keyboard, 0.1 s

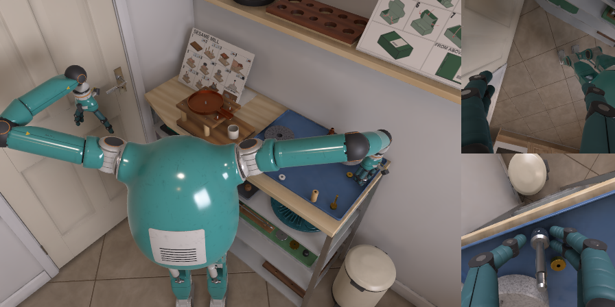R 562 1174 964, 0 100 0, -86 0 -51, 34, tips 0 -26 146, 12 25 147, -12 25 147. L -539 959 1061, 1 100 0, 93 -1 -37, 126, tips 0 75 145, 12 -74 147, -12 -74 147. Base. Camera 1198, 0 73 69, 100 0 0

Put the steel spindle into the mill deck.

R> x9 thumb 0 3 0 index 0 -3 0 middle 0 -3 0
